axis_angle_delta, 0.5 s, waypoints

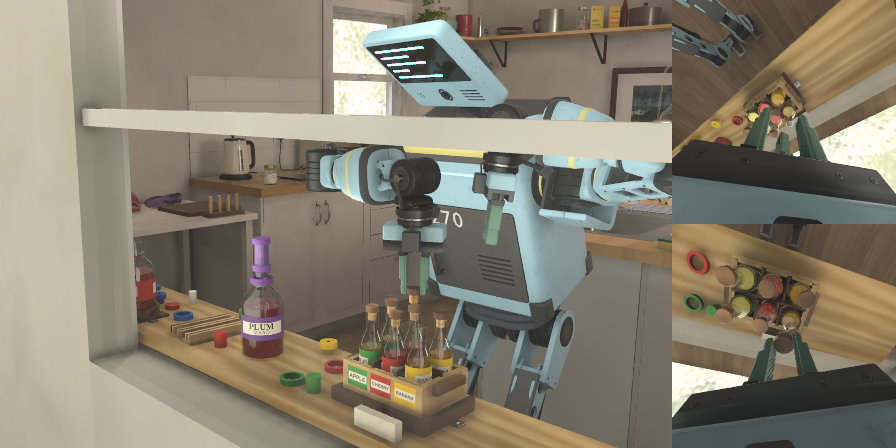R 444 123 253, -2 0 -100, -48 88 1, 25. L 339 216 350, 7 -8 -99, 78 62 0, 36. Base. Camera 1445 916 599, -70 -70 -18, -71 71 0

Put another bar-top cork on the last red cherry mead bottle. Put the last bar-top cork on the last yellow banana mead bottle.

right position: 1.3 2.3 -1.9; rotation: 0.84 -0.54 0.00 0.5; gripper: 1.9
left position: 0.0 0.0 0.0; rotation: -0.98 0.04 -0.18 0.1
base: 0.0 0.0 0.0
